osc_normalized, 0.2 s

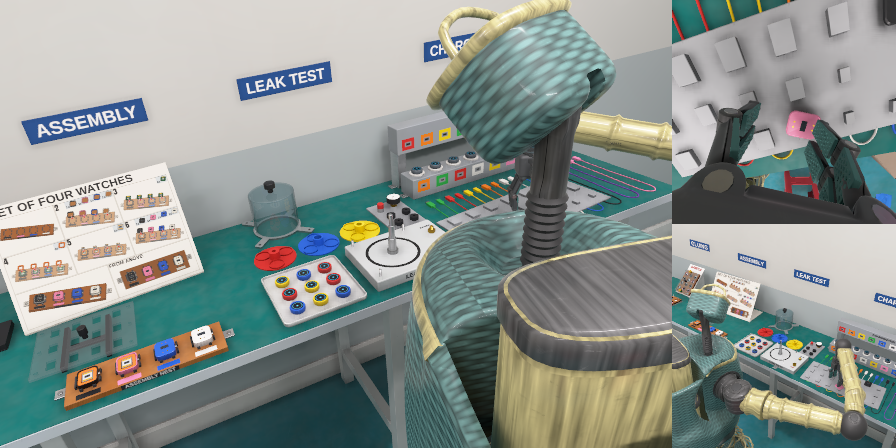R 660 -335 831, 0 -1 -100, -23 -97 1, 69. Base. Camera -403 284 1459, 87 -8 -49, -15 -98 -11

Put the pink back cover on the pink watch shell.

[-0.012, -0.025, 0.006, 0.020, 0.102, 0.011, 0.03, 0.000, 0.000, 0.000]
